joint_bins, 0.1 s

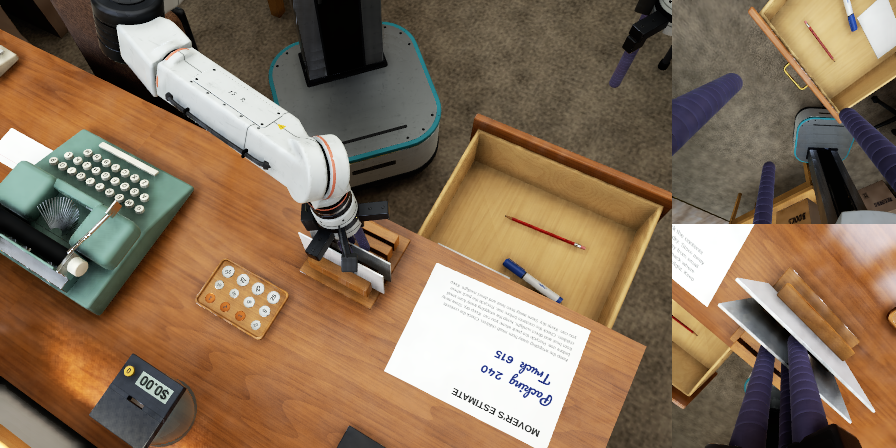R joints 108 29 70 71 83 88 -33, 756 -147 255, 12 12 -98, 71 -70 0, 18. L joints 154 12 -6 83 15 -82 32, 637 381 392, 0 0 -100, 28 -96 0, 116. Torso joints 560. Camera 1134 -178 1184, -42 1 -91, 24 97 -10

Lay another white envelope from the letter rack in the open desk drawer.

128 128 128 128 128 128 128 0 128 128 128 128 128 128 128 255 128
